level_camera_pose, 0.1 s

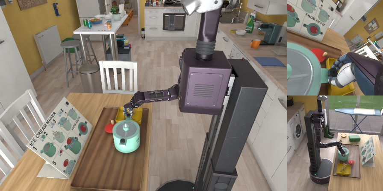R -116 802 958, 0 100 0, -75 0 66, 20, tips 13 22 104, 20 55 105, 6 55 106, -9 35 47, -18 35 43. Base. Camera 956, -1 56 83, 100 2 0
R471700489500600500425500566020t500500500i500500500m500500500r500500500l500500500 B500500500

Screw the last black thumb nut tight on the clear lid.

R471700489500600500439500579005t502515496i499492498m500492497
